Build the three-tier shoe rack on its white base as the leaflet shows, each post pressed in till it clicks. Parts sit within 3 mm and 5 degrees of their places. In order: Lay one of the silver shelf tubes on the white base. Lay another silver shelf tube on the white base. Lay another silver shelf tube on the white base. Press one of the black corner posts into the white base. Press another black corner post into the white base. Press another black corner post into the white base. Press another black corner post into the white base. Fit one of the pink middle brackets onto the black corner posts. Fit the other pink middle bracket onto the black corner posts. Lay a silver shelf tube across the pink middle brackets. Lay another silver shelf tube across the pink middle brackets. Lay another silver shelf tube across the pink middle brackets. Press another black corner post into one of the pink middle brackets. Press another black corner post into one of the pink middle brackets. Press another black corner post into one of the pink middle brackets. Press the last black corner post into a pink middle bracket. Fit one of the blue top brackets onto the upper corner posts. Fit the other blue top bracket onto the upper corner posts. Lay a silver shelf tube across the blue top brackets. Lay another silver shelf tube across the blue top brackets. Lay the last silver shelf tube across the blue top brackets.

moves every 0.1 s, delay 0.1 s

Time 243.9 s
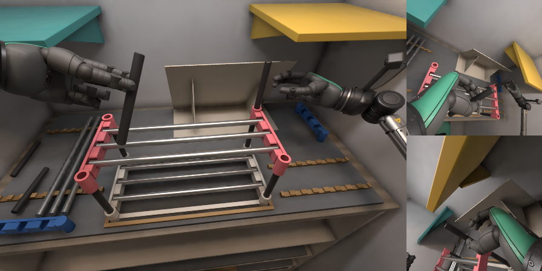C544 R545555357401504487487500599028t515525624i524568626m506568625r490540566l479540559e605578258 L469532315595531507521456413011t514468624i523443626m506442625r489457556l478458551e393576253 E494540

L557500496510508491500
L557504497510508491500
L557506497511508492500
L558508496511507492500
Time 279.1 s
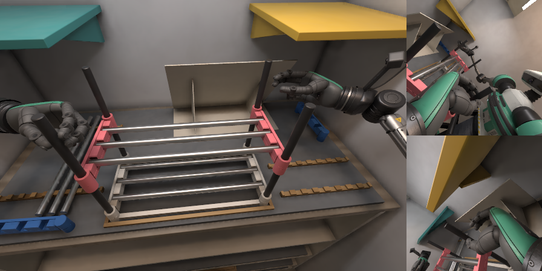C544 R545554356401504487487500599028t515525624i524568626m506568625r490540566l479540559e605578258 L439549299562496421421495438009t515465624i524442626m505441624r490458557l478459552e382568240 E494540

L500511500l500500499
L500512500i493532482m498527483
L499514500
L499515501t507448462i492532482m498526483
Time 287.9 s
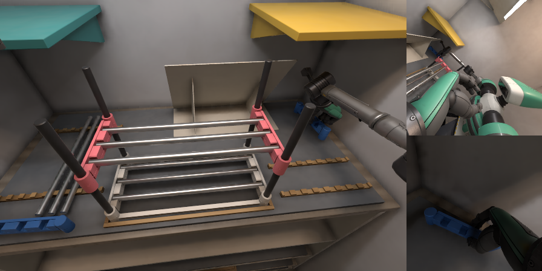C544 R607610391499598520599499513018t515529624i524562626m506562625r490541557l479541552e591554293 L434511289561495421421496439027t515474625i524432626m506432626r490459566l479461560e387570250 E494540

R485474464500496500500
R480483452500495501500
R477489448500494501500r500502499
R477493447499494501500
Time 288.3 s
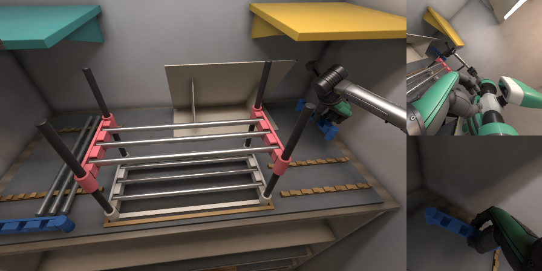C544 R600598377498598521598498519018t515529624i524562626m506562625r490542556l478542551e604551283 L434511289561495421421496439027t515474625i524432626m506432626r490459566l479461560e387570250 E494540

R476494447499494501500
R476494447499494501500
R476495447499494500500
R477494447499495500500
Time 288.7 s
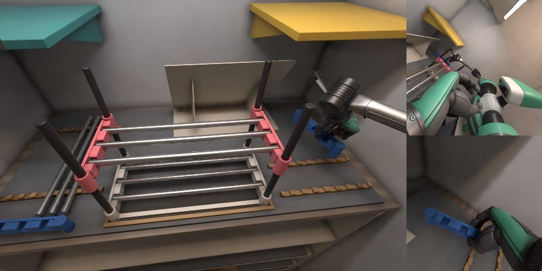C544 R591596355496598521596498527018t515529624i524562626m506562625r490543556l478542551e616547269 L434511289561495421421496439027t515474625i524432626m506432626r490459566l479461560e387570250 E494540

R477494447499495501500
R476494447499495501500
R477495449499495501500
R480495455499496501500
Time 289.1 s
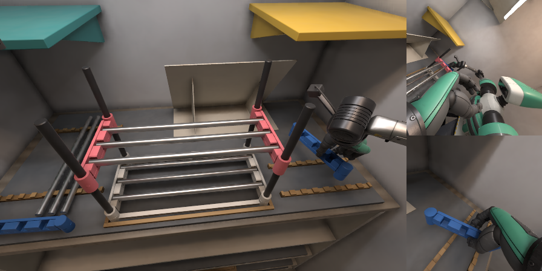C544 R582594333494598520594498534018t515529624i524562626m506562625r490543556l478542551e622540258 L434511289561495421421496439027t515474625i524432626m506432626r490459566l479461560e387570250 E494540

R484496464499497501500
R490497479
R496499492500499500500
hold
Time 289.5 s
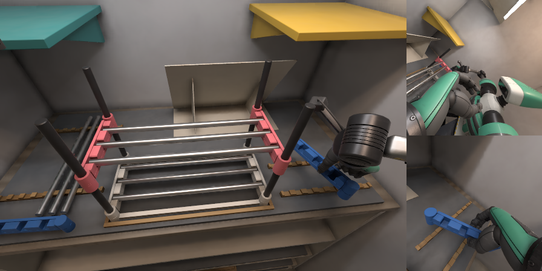C544 R577592321493598519593499538018t515529624i524562626m506562625r490543556l478542551e624535252 L434511289561496421421496439027t515474625i524432626m506432626r490459566l479461560e387570250 E494540

hold
hold
R500497500 L500498499
R500492500e500494499 L500492499501500500500e503494502
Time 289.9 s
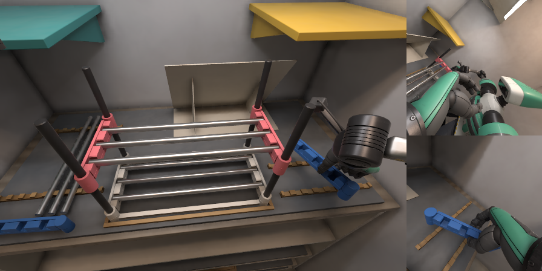C544 R577593321493598519592499538018t515529624i524562626m506562625r490543556l478542551e624535252 L434511289561495421421496439027t515474625i524432626m506432626r490459566l479461560e387570250 E494540

R500484500e500487499 L500484499e505487503
R500477500e500481498 L500477498e506480503
R500472499e500480498 L500473498e505477504
R500475499e500480498 L500474499e505477503
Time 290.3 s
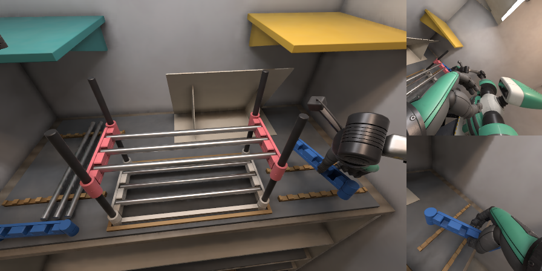C543 R576592323493598520592499538018t515529624i524562626m506562625r490543556l478542551e624537253 L434510290561496421421496439027t515474625i524432626m506432626r490459566l479461560e388572253 E494540

R500477500e500481498 L500477500e504477502
R500479501e500481499 L500479501e503478500
R500480500e500482499 L500481501e503479500
R500479500t503518495i498488496m500493497e500482499 L500480501e503479500
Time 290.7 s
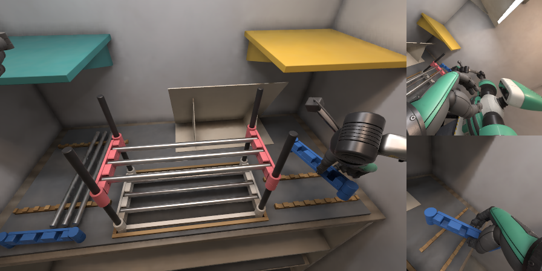C542 R576591325493598519592499538018t515529624i524562626m506562625r490543556l478542551e623538255 L433510292562496421421496439027t515474625i524432626m506432626r490459566l479461560e390572256 E494540

R500480499e500482499 L500480500e503479500
R500480500e500481499 L500480500e503479500
R500480500e500481499 L500480500e503479500
R500481500e499481499 L500481501e503479500
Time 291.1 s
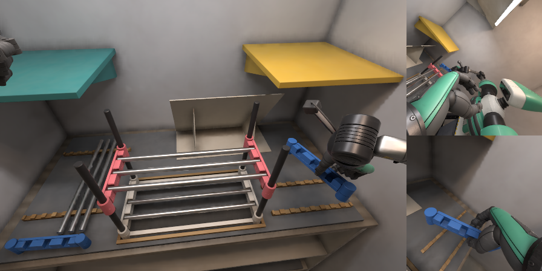C541 R576592327493598520592499538018t515529624i523561626m506562625r490543556l478542551e623540256 L433511294561496421421496439027t515474625i524432626m506432626r490459566l479461560e391573258 E494540

R500485500e499482500 L500485501e503481498
R500492500 L500492500e503489498
Le502496499
L500501500
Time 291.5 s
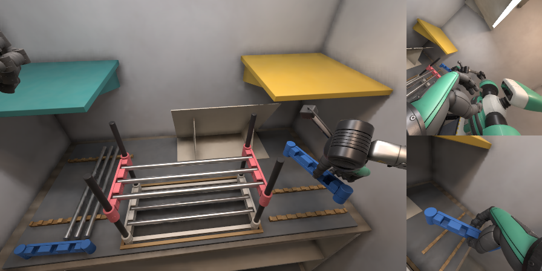C540 R576595328493598519592499538018t515529624i523561626m506562625r490543556l478542551e622541257 L433514295561496421421496439027t515474625i524432626m506432626r490459566l479461560e392574258 E494540

hold
hold
hold
B499500498
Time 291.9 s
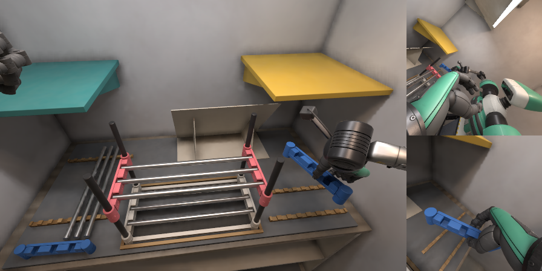C540 R576595328493598519592499538018t515529624i523561626m506562625r490543556l478542551e622541257 L433514295561496421421496439027t515474625i524432626m506432626r490459566l479461560e392574258 E494540

B497502490
B493505476
B488508460
B483510446
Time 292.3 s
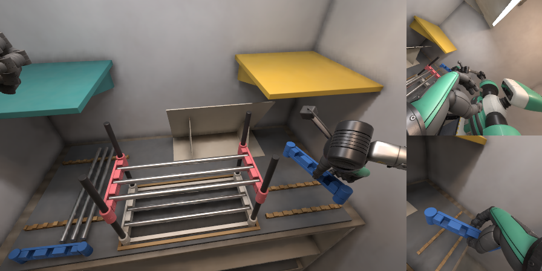C540 R576595327493598519592499538018t515529624i523561626m506562625r490543556l478542551e622541258 L433514295562496421421496439027t515474625i524432626m506432626r490459566l479461560e391573256 E494540

B480512436
B478514428
B477516423
B477516422
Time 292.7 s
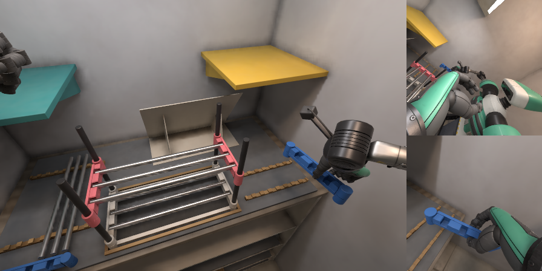C540 R576595328493598520592499538018t515529624i523561626m506562625r490543556l478542551e622541262 L433514295561496421421496439027t515474625i524432626m506432626r490459566l479461560e391574256 E494540

B478515425
B480513432
B483512442
B486509455
